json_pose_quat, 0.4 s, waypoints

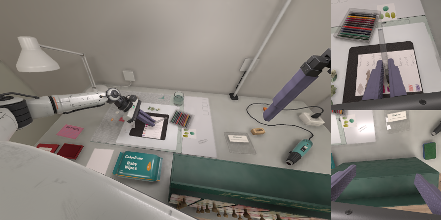R 390 -201 399, 0 0 -100, 0 -100 0, 128. L 487 237 50, 18 -64 -74, -96 -27 -1, 11. Base. Head 21 49. Camera 143 28 613, 62 24 -75, 36 -93 0
{"right": {"position": [0.390, -0.201, 0.399], "rotation": [0.000, 1.000, -0.001, -0.001], "gripper": 0.128}, "left": {"position": [0.487, 0.237, 0.050], "rotation": [0.214, 0.743, -0.566, 0.286], "gripper": 0.011}, "base": [0.000, 0.000, 0.000], "head": [0.365, 0.851]}

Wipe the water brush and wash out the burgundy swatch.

{"left": {"position": [0.486, 0.241, 0.056], "gripper": 0.009}, "head": [0.364, 0.850]}
